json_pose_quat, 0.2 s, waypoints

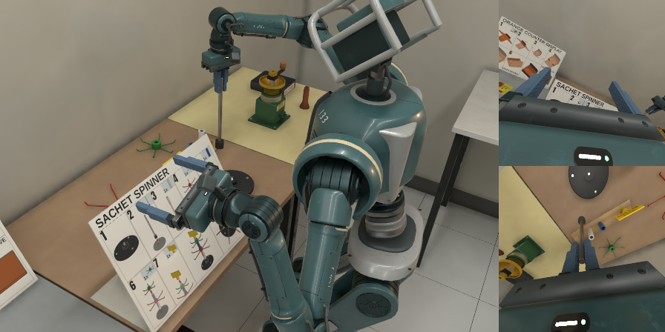R 494 -221 270, 1 0 -100, 47 88 0, 11. L 338 416 404, 98 -16 -7, -13 -95 29, 110. Base. Camera -59 1084 1004, 26 -77 -58, -93 -36 5
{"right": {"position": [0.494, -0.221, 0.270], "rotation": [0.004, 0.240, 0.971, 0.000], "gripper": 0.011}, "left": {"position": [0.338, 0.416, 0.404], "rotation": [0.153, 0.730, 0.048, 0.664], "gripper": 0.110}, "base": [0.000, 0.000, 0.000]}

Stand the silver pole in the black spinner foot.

{"right": {"position": [0.461, -0.182, 0.267], "rotation": [0.001, 0.240, 0.971, 0.001], "gripper": 0.000}}
